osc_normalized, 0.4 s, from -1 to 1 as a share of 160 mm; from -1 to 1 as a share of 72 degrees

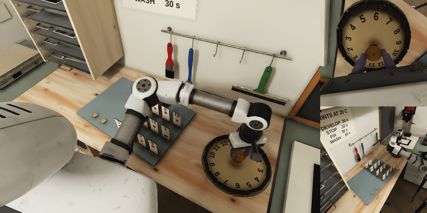R 560 -394 151, 0 0 -100, -45 89 0, 46. Base. Camera 119 -261 844, 63 25 -74, 31 -95 -5

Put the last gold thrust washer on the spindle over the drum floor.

[0.001, -0.001, -0.043, 0.000, 0.000, 0.000, 0.35, 0.000, 0.000, 0.000]
